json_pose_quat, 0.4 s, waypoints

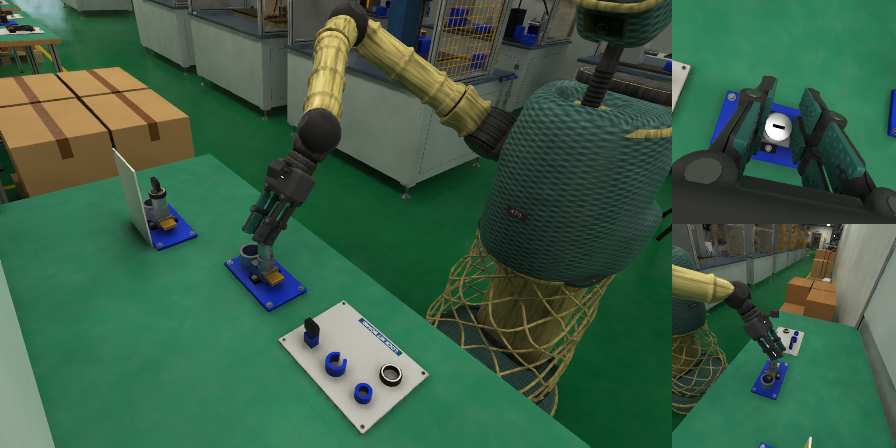R 843 -175 141, 61 8 -79, 13 -99 0, 25. Camera 1108 431 616, -49 -66 -57, -83 56 7
{"arm": {"position": [0.843, -0.175, 0.141], "rotation": [0.020, -0.943, -0.062, -0.326], "gripper": 0.025}}

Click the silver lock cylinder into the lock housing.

{"arm": {"position": [0.842, -0.175, 0.118], "rotation": [0.022, -0.944, -0.064, -0.324], "gripper": 0.000}}
